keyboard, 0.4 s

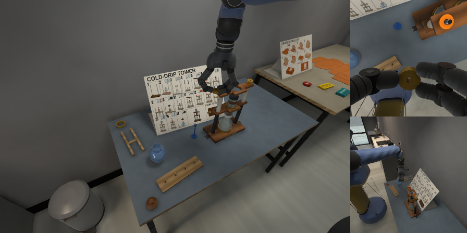R 172 395 575, 0 100 -1, 100 0 2, 19, tips 0 -23 158, 15 18 160, -15 20 160. Base. Head -10 43. Camera 775, 0 69 73, 100 0 0

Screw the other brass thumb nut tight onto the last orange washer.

> d32 r9 w33 q23 x15
